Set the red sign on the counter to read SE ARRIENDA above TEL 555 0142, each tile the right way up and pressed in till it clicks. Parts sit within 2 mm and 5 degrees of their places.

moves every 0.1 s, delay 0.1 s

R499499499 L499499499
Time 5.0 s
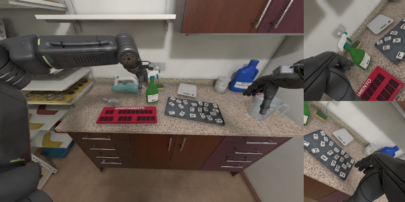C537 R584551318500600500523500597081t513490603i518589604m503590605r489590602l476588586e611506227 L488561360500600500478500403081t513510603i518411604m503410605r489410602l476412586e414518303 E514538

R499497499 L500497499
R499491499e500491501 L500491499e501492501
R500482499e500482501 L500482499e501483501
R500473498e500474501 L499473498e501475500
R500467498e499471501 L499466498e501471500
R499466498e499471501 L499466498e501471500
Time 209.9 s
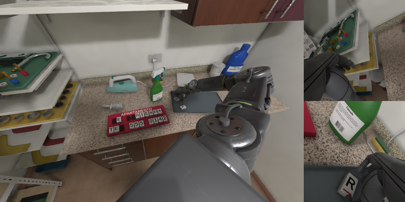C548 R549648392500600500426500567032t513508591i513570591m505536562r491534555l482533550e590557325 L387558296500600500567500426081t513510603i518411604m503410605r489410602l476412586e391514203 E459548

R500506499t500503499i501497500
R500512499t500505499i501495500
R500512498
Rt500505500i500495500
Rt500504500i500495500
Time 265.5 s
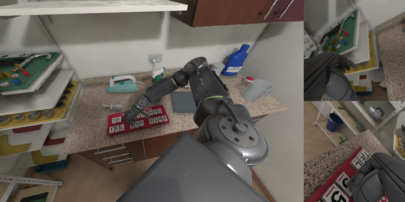C547 R467646333500600500408500462000t518537568i515536603m505537562r492533556l481533550e547559348 L387558297500600500567500426081t513510603i518411604m503410605r489410602l476412586e392514204 E459548

R516486507i497516504
R526487514i499504501
R540493521i501495499
R552497529i501492498
R560499535i501493498
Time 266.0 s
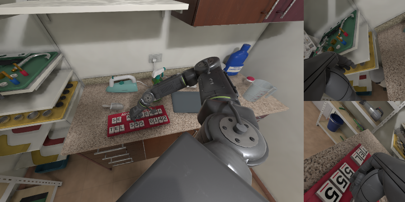C548 R477641338500600500408500462000t518537568i513548607m505537562r492533556l481533550e558558344 L388558296500600500567500426081t513510603i518411604m503410605r489410602l476412586e392514203 E459548

R564501538i501494498
R565503539
R562504537i501496499
R556504533
R545504526i500499500
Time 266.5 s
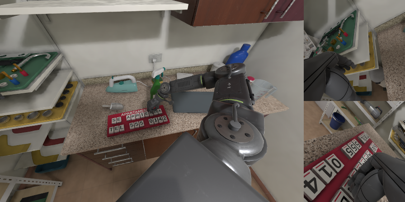C548 R505643356500600500408500462000t518537568i515539604m505537562r492533556l481533550e579559334 L387558296500600500567500426081t513510603i518411604m503410605r489410602l476412586e392514203 E459548

R532504519i500501500
R519506511
R509507505
R503510501e495499504
R500512499i499501501
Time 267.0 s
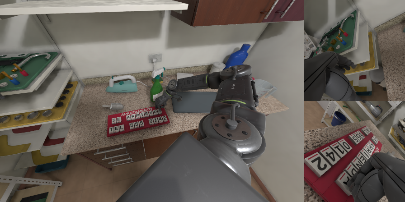C548 R514645361500600500408500462000t518537568i515538604m505537562r492533556l481533550e581559333 L387558296500600500567500426081t513510603i518411604m503410605r489410602l476412586e392514203 E459548

R500512498
R501512499i499502501
Ri499505502
hold
Ri499507503
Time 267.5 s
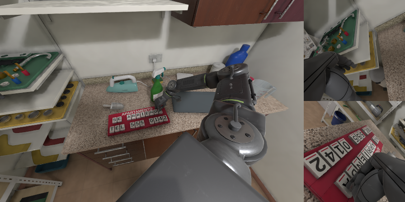C547 R513646362500600500408500462000t518537568i516532601m505537562r492533556l481533550e580559336 L387558297500600500567500426081t513510603i518411604m503410605r489410602l476412586e392514205 E459548

hold
Ri498509503
Ri498510504
Ri498512504
Ri497513504
Ri497514504
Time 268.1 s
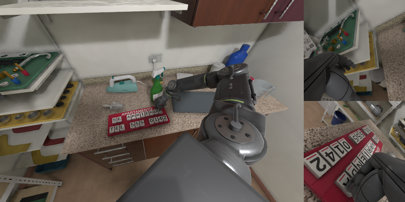C547 R513646362500600500408500462000t518536568i516533602m505537562r492533556l481533550e579559336 L387557297500600500567500426081t513510603i518411604m503410605r489410602l476412586e392514205 E459548

Ri497514504
Ri497515504
hold
Ri497516504
hold
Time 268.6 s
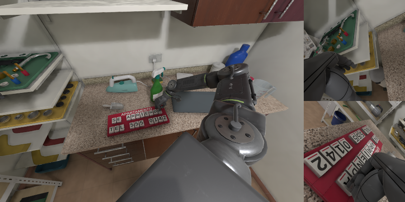C547 R513645362500600500408500462000t518536568i515536603m505537562r492533556l481533550e579559336 L387557297500600500567500426081t513510603i518411604m503410605r489410602l476412586e392514205 E459548

Ri497516504
Ri497517504
hold
Ri497517504
Ri497518504
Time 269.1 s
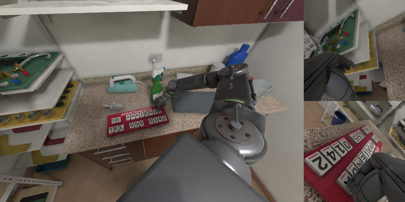C547 R513645362500600500408500462000t518536568i515537604m505537562r492533556l481533550e579559336 L387557297500600500567500426081t513510603i518411604m503410605r489410602l476412586e392514205 E459548

Ri497518504
Ri497519504
Ri497519504
hold
hold
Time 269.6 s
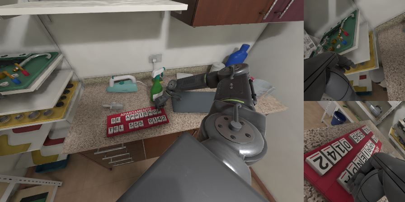C547 R513645363499600500408500462000t518537568i514541605m505537562r492533556l481533550e579559336 L387557297500600500567500426081t513510603i518411604m503410605r489410602l476412586e392514205 E459548

Ri497518503
Ri497518503
hold
Ri497515503
hold
